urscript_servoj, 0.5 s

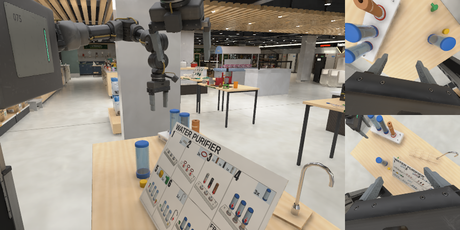R joints 102 34 -69 108 -83 11 -75, 532 -119 488, 21 46 -86, 91 -42 0, 110. L joints 105 42 -117 109 -71 4 -71, 497 316 260, 1 1 -100, -72 -70 -1, 76. Torso joints 871. Base. Camera 437 -665 480, 12 96 -26, 99 -13 0
servoj([1.7741, 0.5953, -1.2046, 1.8934, -1.4441, 0.2001, -1.3050]) # right
rq_move(0) # right
servoj([1.8277, 0.7361, -2.0371, 1.8987, -1.2401, 0.0779, -1.2373]) # left
rq_move(78) # left
set_torso([0.871])
set_base([0.000, 0.000, 0.0000])

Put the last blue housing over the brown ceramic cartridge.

servoj([1.7768, 0.5950, -1.2037, 1.8925, -1.4454, 0.2022, -1.3047]) # right
servoj([1.6763, 0.4794, -1.9922, 2.0827, -1.1990, -0.0937, -0.7388]) # left
rq_move(43) # left
set_torso([0.869])
set_base([0.000, 0.000, 0.0005])
